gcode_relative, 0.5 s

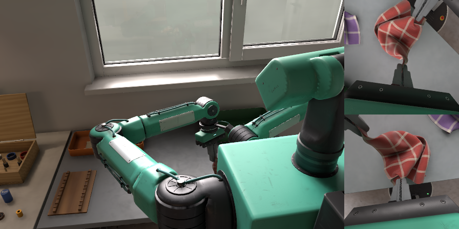R 383 14 83, 11 0 -99, -4 -100 0, 2. L 513 61 98, -19 -9 -98, -46 89 1, 2. Base. Camera -316 307 829, 85 -10 -52, -14 -99 -4

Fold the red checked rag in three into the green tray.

T1 G91 G1 X10.1 Y-14.4 Z55.4 A-1.0 B-0.5 C15.1 S4.3
T2 G91 G1 X13.3 Y16.9 Z61.1 A1.2 B-2.6 C5.5 S2.3
